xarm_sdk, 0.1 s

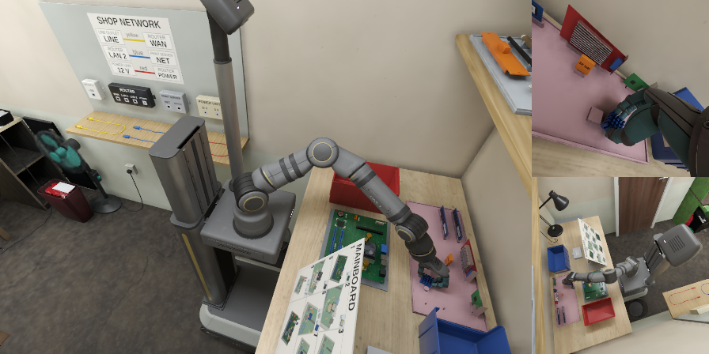R 640 -36 32, 1 0 -100, 95 -33 1, 24, tips 13 21 104, 19 58 105, 5 58 105. Base. Camera 313 -545 839, -25 68 -69, 95 32 -3
arm.set_servo_cartesian([639.7, -35.8, 31.5, 179.7, -0.1, 71.0])
arm.set_gripper_position(257)
arm.move_thumb(12.7, 20.7, 104.2)
arm.move_index(19.3, 57.5, 105.1)
arm.move_middle(5.0, 57.7, 104.7)
base.move(0.0, 0.0, 0.0)

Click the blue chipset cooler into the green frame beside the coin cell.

arm.set_servo_cartesian([638.3, -34.8, 59.8, 177.4, -0.3, 78.8])
arm.set_gripper_position(98)
arm.move_thumb(14.9, 45.8, 95.5)
arm.move_index(17.9, 43.5, 101.1)
arm.move_middle(4.5, 44.9, 99.8)
